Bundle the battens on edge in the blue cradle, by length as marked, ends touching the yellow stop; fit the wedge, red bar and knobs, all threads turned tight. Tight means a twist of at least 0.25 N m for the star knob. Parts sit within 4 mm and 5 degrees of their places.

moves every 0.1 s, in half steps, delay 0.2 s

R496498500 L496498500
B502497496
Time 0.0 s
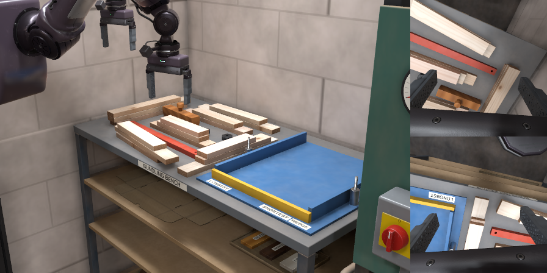C521 R474608600500600500414500552110e446512535 L425589693500600500414500551110e348500664

B507490486
B513481473
B518472460
B523463448
B527456439
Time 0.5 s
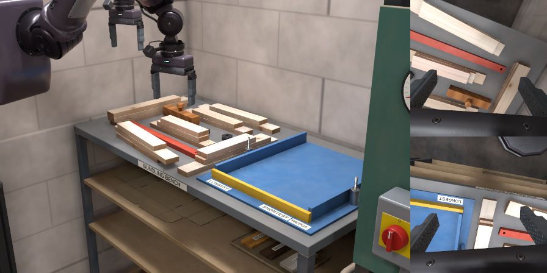C521 R482608591500600500419500558110e451512529 L441589688501600500418501558110e363500664

B530451433
B531449429
B531449428
B530450430
B529453434
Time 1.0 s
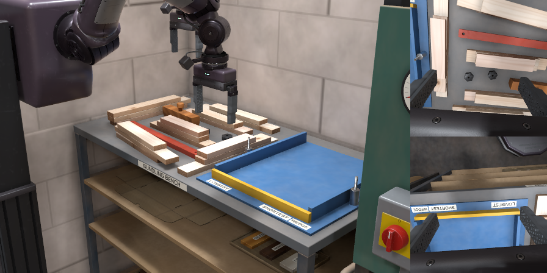C521 R511609553500600500436500577110e462512502 L495589657500600500436500577110e412500656

B526457440
B522464449
B517472460
B512482473
B507491487
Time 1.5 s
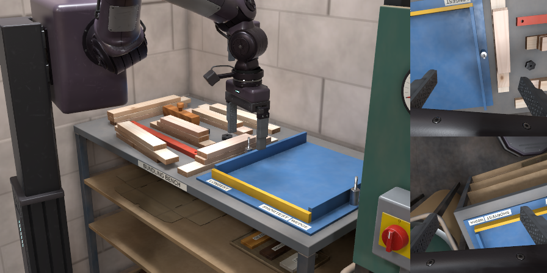C521 R525609517499600500454499589110e465512478 L532589622500600500454499589110e449500640

L491498507
hold
hold
hold
hold
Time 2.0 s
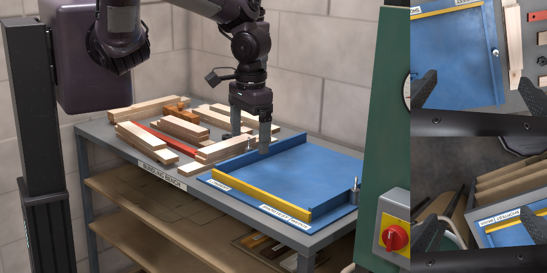C521 R524608515500600500456500590110e466512476 L534589620500600500456500590110e453500638

hold
hold
hold
L494498503
R496498502
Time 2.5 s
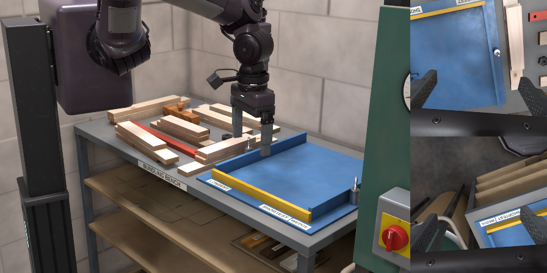C521 R525609514500600500456500590110e466512476 L535589619500600500456500590110e454500637

hold
hold
hold
hold
R496498502500500500460 L489504509500484500500
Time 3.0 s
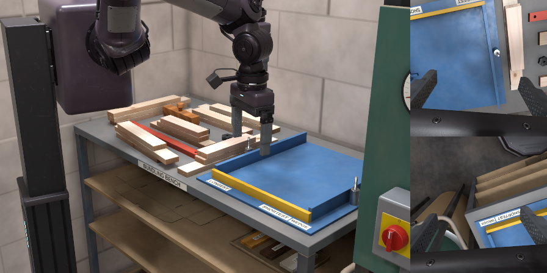C521 R525609514500600500456500590110e466512476 L535589618500600500456500590110e454500637

R496498502500500500460 L484512516500464500500
R496498502500500500460 L477520522500444500500
L473524527500430500500
L469526529500422500500
R498498502500500500460 L468528531500420500460
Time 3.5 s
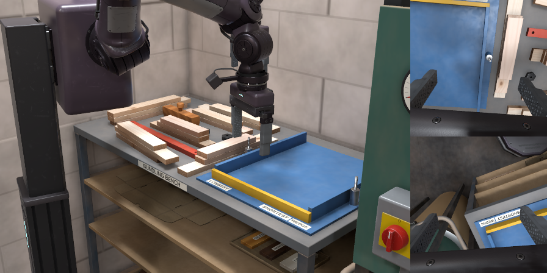C521 R525609514499600500456500590096e466512476 L531593623500600500424500566110e454501644

R498498502500500500462 L468528531500418500460
L468528531500418500460
L468528531500418500460
R496498500 L468530531500418500469
L469530529500420500500
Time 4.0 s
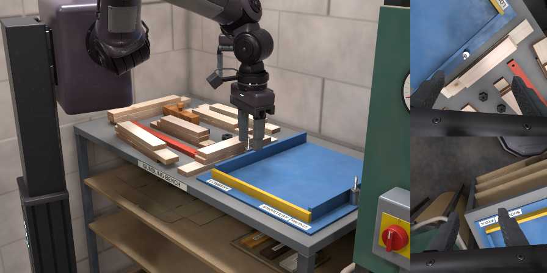C521 R525609514499600500456499590044e466512476 L523602631500600500400500492076e453505659

L469528529502420500500
L468528531502418500500
L468528531500418500500
L468528531500418500500
L469528529500418500500
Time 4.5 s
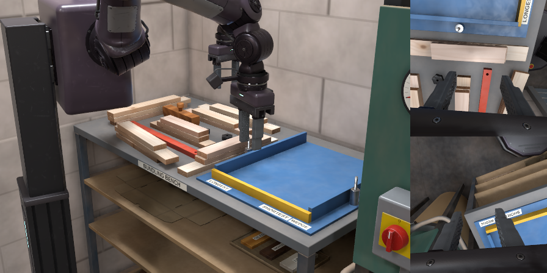C521 R525609514499600500456499590044e466512475 L515610639500600500435500424059e452512673

L468528531500418500500e490526537
L468528531500418500500e488524535
L469528529500418500500e488528535
L469528529500418500500e486530535
L468530531500418500500
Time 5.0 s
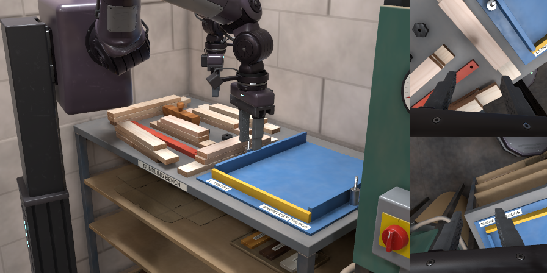C521 R525608514499600500456499590044e466512475 L507618647500600500509500400059e448519685

L470530531500418500500
L468528531500418500500
L468528531502418500500
L469528529500418500500e481526524
L469528529500418500500e477524524
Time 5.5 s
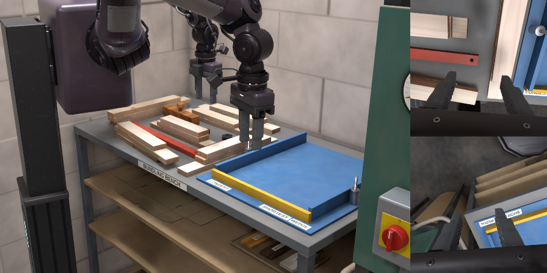C521 R525608514499600500456499590044e466512475 L499627656500600500577500437059e442529694

L470528531500420500500e477528524
L470530531500418500500e475532525
L468530531500418500500e475528521
L468528531500420500500
L471526529500422500500
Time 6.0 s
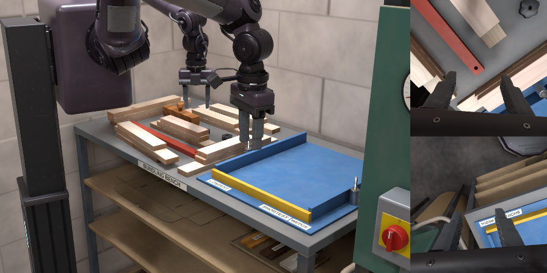C521 R525608514499600500456499590044e466512475 L491635664500600500599500510059e434536701

L473526525500428500500
L478520520500444500500
L485512512500462500500
L493504507500482500500
L496500502
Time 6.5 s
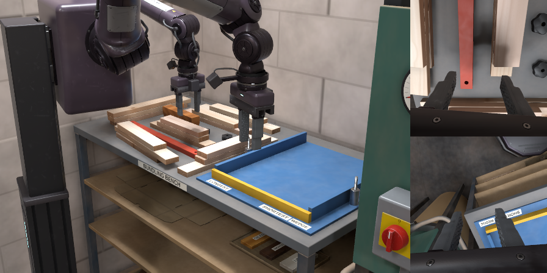C521 R525608514499600500456499590044e466512476 L484642670500600500577500564059e427543706

L498500500500500500500
hold
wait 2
R496498502 L496498500
R494496499
R494496499 L496498500
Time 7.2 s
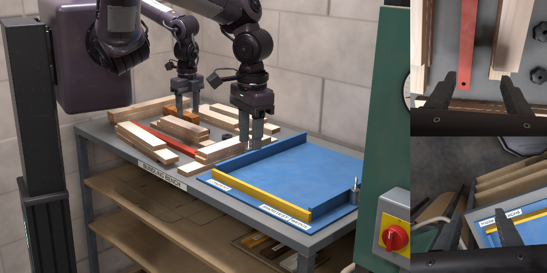C521 R525608515499600500456499590044e466512476 L484642670500600500575500566059e427543706

hold
hold
L498498502
Le504492496
R498502502502498498500
R500504504504496498500
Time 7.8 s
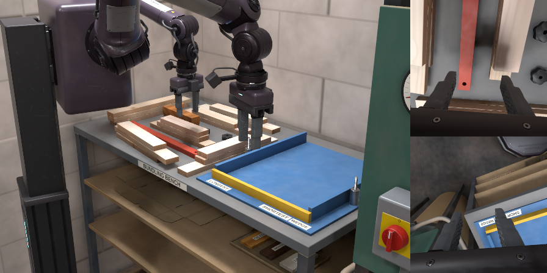C521 R525608514499600500456500590044e466512475 L484642670500600500575500566059e426542706

R503506506508492501500e510522485
R507510511512488501500e513534477
R506516515516484500500e511538477
R508520519518482498500e513544477
R511524525520478498500e519554474
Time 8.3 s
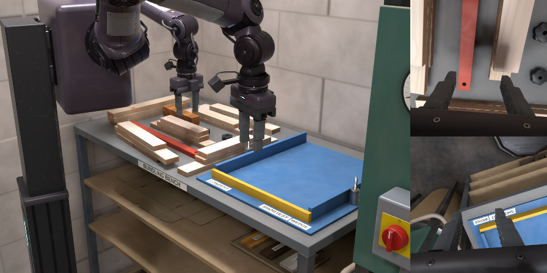C521 R526611517499600508450492586044e467518471 L484641670500600500575500566059e426542706

R512528534523472496500e525564475
R513530542525468497500e529570475
R513532550525462495500e536574482
R511536560525458493500e544578489
R510536570525454491500e549580495
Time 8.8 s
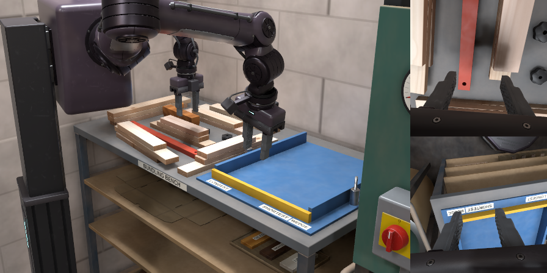C521 R530618526496596529429477566044e473535465 L484641670500600500575500566059e426542706

R509536580525450489500e558580506
R508534587526446487500e565576515
R506532593524440483500
R501530599522436480500e574564536
R499526600521434478500e579550547
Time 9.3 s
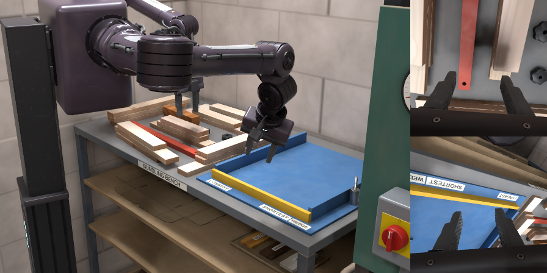C521 R533629547486587547405474518044e489556468 L484641670500600500575500566059e426542706

R497520600519432476500e580536559
R495518600515428472500e585526572
R492518594511428471500e580514579
R495514584510428469500e573498583
R498510572506428468500e563490586
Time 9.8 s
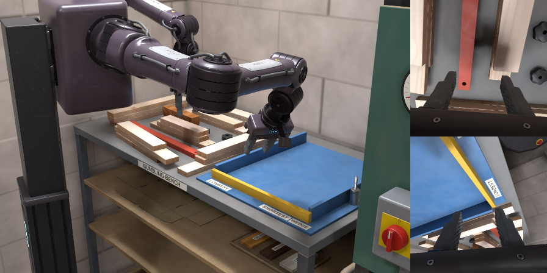C521 R533636575472583548412498452044e510565485 L484641670500600500575500566059e426542706

R501508561502430468500e558478589
R506506551500434468500e549466586
R515502542498436468500e539460585
R520498534496438467500e531458580
R523496525493442469500e522454577
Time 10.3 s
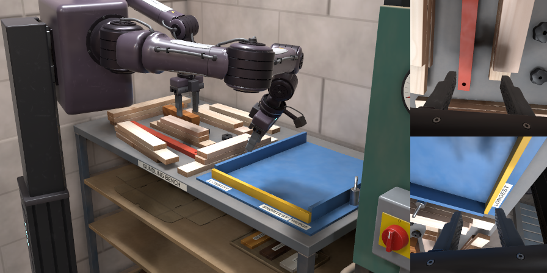C521 R534639593471591530465519408044e524558508 L484642670500600500575500566059e426542706

R528492517489448471500e516452574
R533488512489454475500e509452567
R531486508489460477500e503460561
R530484505490464479500e500468552
R528484503492470483500e497466544
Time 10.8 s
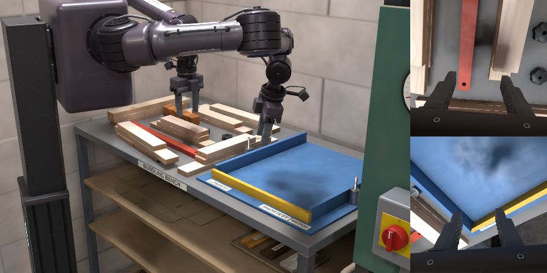C521 R542638599486599510519513403044e528545526 L484642670500600500575500566059e426542706

R524486501492478485500
R518488500493484489500
R510492497495488493500
R504494498
R500498498
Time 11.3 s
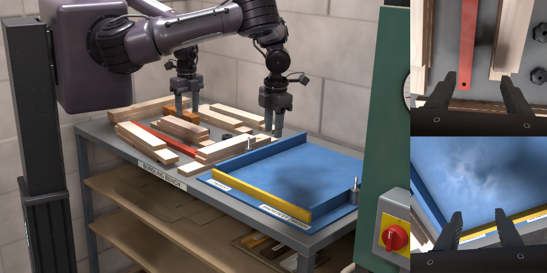C521 R549634600499600500543501410044e527538533 L484642670500600500575500566059e426542706

hold
hold
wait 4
R498498496
hold
hold
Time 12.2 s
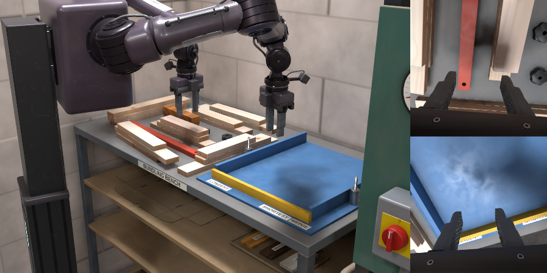C521 R550634600500600500544500410044e527538533 L484642670500600500575500566059e426542706

hold
L498508514
L498516534
L498526554
L496534570
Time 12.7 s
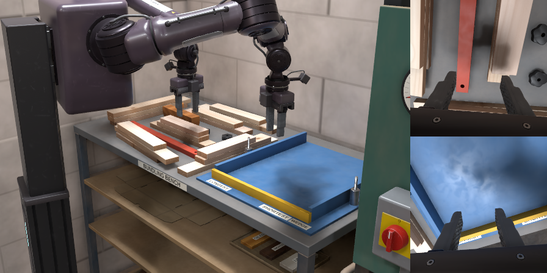C521 R550634599500600500544500410044e527538533 L484644674500600500575500566059e425543706

L496542574502498500500
L497546566e491534507
L498552540
R498500498 L498554514
L500542500e516530498
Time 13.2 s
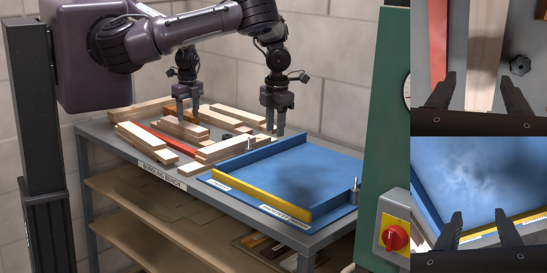C521 R550634600500600500544500410044e527538533 L483656691500600500575500566059e421550709

L500528496500500500460e510528499
L498514498500500500460
L498502498500500498460
L498498498500500498460
L498498498500500500490
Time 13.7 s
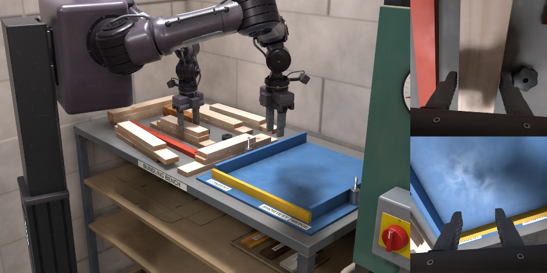C521 R550634600500600500544500410044e527538533 L483663692500600500575500566050e422555709

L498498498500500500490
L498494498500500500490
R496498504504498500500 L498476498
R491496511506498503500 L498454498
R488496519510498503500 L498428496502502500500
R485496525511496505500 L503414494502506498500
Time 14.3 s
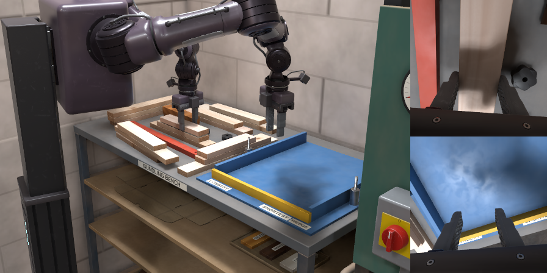C521 R550634601499600501545502411044e527539533 L483660692500600500575500566049e420554709

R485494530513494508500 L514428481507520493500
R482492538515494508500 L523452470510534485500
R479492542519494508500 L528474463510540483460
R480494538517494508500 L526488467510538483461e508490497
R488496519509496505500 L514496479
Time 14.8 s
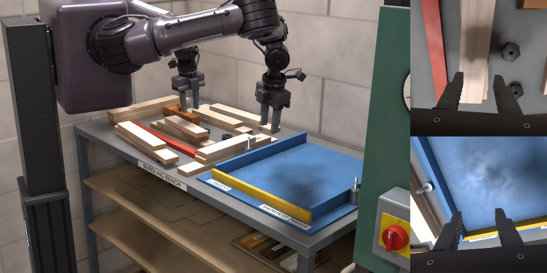C521 R545632610492599513548515414044e527541532 L487643688508600505586490551039e417548709

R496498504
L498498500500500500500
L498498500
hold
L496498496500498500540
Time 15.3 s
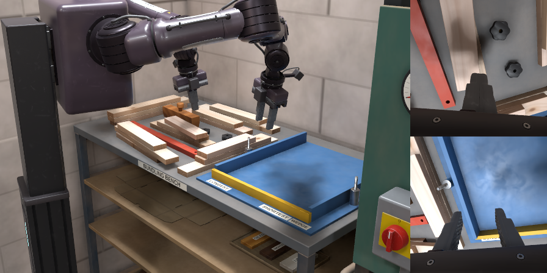C521 R543632614489598519549522416044e528542532 L490642684515599507591484539000e417547709

L492498483498490504540
L483498468495480509540
L477496453492470513540
L474496445490466515540
L477496451490470513534
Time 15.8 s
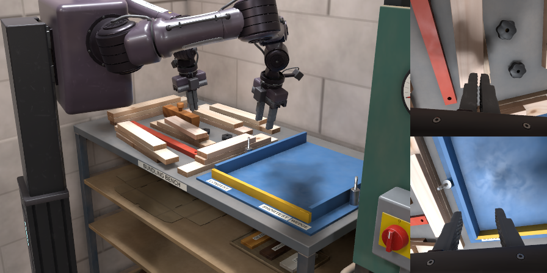C521 R543632614489598519549522416044e528542532 L488642680509599505587489549018e421547708

L484498464493478509500
L490498481495490506500
hold
hold
L498510518500504500500
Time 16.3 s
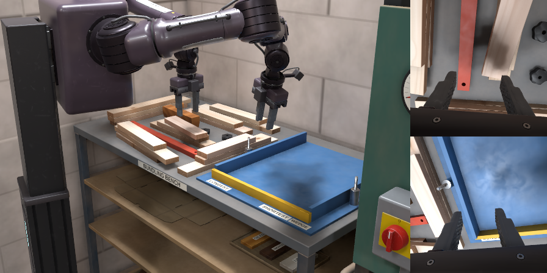C521 R543632614489598519549522416044e528542532 L484642670500600500576500566059e425547707

L500524540500508500500
L499540562500512500500
L498554574502516498500e487514505
L498564556502512498500
L499566528500506500500
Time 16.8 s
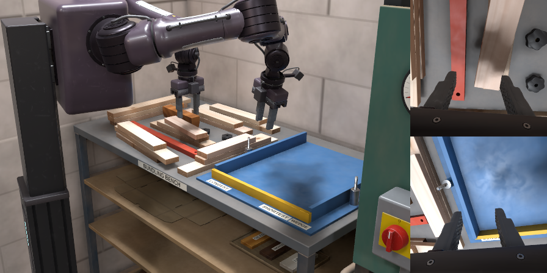C521 R543632614489598519549522416044e528542532 L484649681500600499580501560059e421550708

L499554510
L500534500502502498460
L498516496502500498460
L498504496500500500460
hold
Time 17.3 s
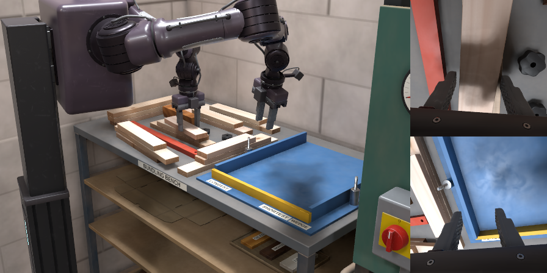C521 R544632614489598519549522416044e528542532 L484663687500600500583500556059e424555708

L498498500500500500460
L498498500500500500490
R498498500 L498494498500500500490
R496498504502500500500 L498476498500500500490
R493496509506498503500 L498452498
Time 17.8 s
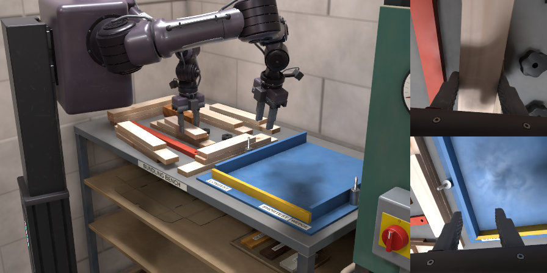C521 R543632614489598519549522416044e528542532 L484663687500600500583500556049e424555708

R490496515508496505500 L500426496500502498500e488468501
R488496519509496505500 L505410492502506496500
R485494523511496505500 L514426481507520491500
R483494526511496507500 L526456469510536483500
R482494532513494510500 L534476462510544479500
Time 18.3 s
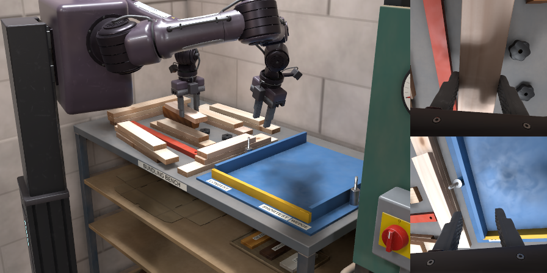C521 R541631619484595526551530419044e528544532 L486645686504600502587495549049e419548709

R480492538515494510500 L534488462507544477500
R479490540517494510500 L534492462505544476500
R477492540517494510500 L533490459505544476500e494498501
R478492538517494510500 L533490457503544474500
R480490538517494512500 L533490457499544474500
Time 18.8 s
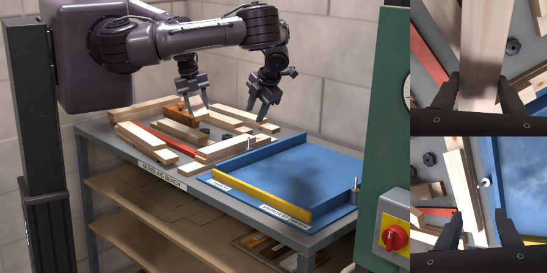C521 R536629630474589537552546428044e529548534 L496641675527596502596473508049e417547709

R480490538515494512500 L531490457497544475500
R477492540515494512500 L531488457495544475500
R477490540517494512500 L531488455493544477500
R480492536515494512500 L529488455491544477500
R480496534513494510500 L529488453489544477500e506506499
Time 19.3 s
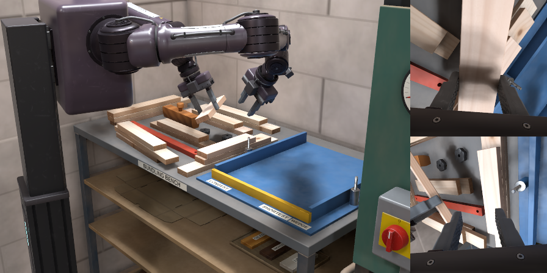C521 R530627641461579548549562439044e529553538 L505639664546587483582451471049e412551710

R479502530511496507500 L527488455488544479500
R481506526507498507500 L525488455488542481500
R483510522506498505500 L523490456486538482500
R484512518 L518492468489530489500
R485514512 L508494479493520493500
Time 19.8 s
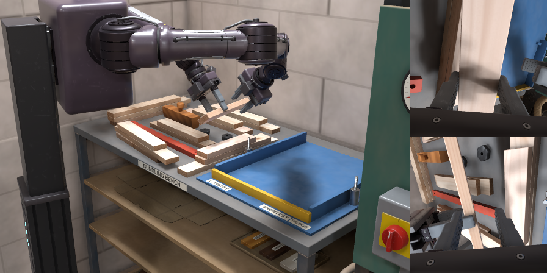C521 R525628650454571553547570446044e529558543 L513636652549574454554433449049e415553710

R487512509 L504494486496510496500
R489512507
R489510505
R494506501
R498502500
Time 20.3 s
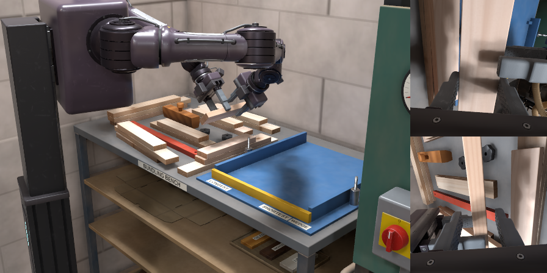C521 R522632654454571553547570447044e528561546 L515636649547571447547429447049e417554709

R498500498
hold
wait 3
R500498496 L498498496
hold
hold
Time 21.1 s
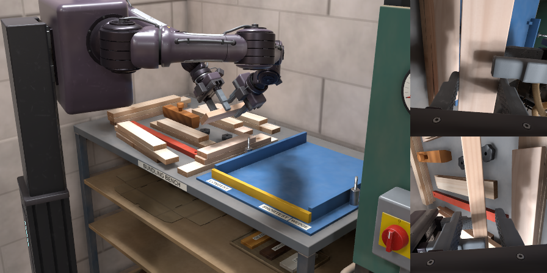C521 R522633654454571553547570447044e528561546 L515636649547571447547429447049e417554709

hold
R498498496500500500471
hold
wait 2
R498498498
hold
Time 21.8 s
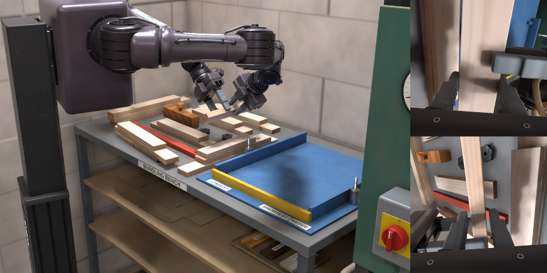C521 R522633654454571553547570446019e528561546 L515636649547571447547429447049e417554709

L498498496500500500523
R498498498502500500494
hold
hold
hold
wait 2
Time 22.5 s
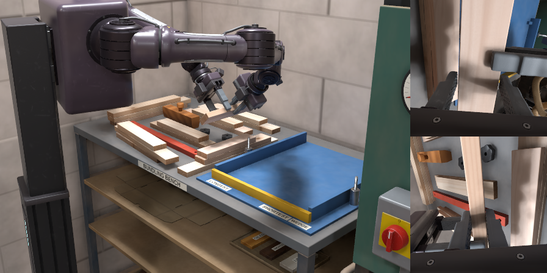C521 R522633654454571553547571447018e528561546 L515636649547571447547429447070e417554709

hold
L493490505
L484476516
R504498486498500498500 L473466527502494502500
R515500470494500495500 L464466536508482505500
R530502449491500493500 L464480534511470509500
